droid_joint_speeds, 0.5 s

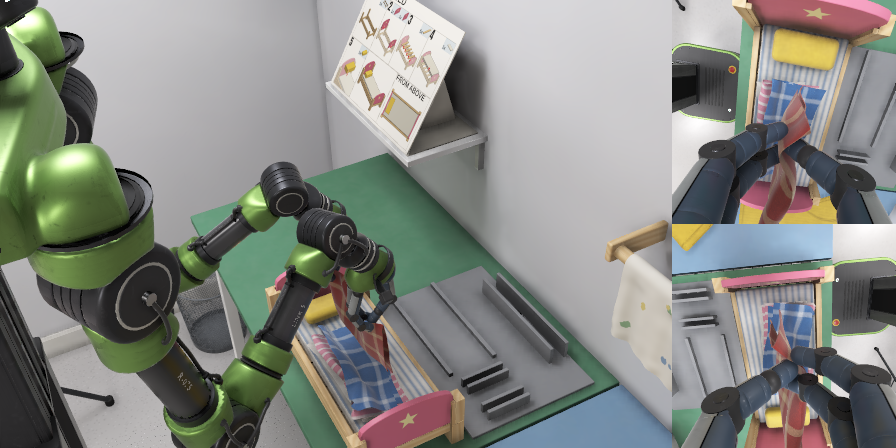R joints -30 7 118 -18 -89 -157, 487 -29 307, 0 0 -100, -100 -1 0, 0, tips 0 3 142, 12 14 144, -12 1 146. L joints -15 -1 126 -13 -86 -164, 477 142 296, 0 0 -100, 100 9 0, 0, tips 0 7 146, 12 -5 147, -12 -4 148. Torso joints 757. Base. Camera 90 -942 1292, 28 74 -61, 91 -41 -8

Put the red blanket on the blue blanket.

[-0.07, -0.14, 0.13, -0.04, -0.01, 0.06, 1.00, 0.000, 0.000, 0.000, 0.000, 0.000, 0.000, 0.000, 0.000, 0.000, -0.05, -0.14, 0.11, -0.03, 0.02, 0.05, 1.00, 0.000, 0.000, 0.000, 0.000, 0.000, 0.000, 0.000, 0.000, 0.000, 0.000, 0.000, 0.000, 0.000]
